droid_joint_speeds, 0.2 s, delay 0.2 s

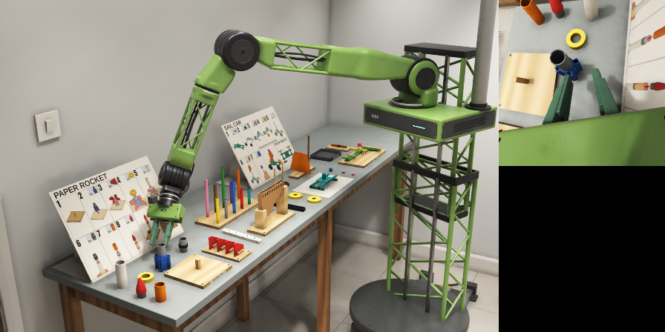R joints 15 75 81 95 34 37, 1062 -136 59, 52 44 -73, 64 -77 0, 34. Torso joints 878. Base. Camera 1743 1394 874, -53 -78 -32, -82 57 -3

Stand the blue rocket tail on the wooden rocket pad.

[0.01, -0.06, 0.11, 0.10, 0.04, -0.11, 0.50, -0.001, 0.000, 0.000, 0.00]
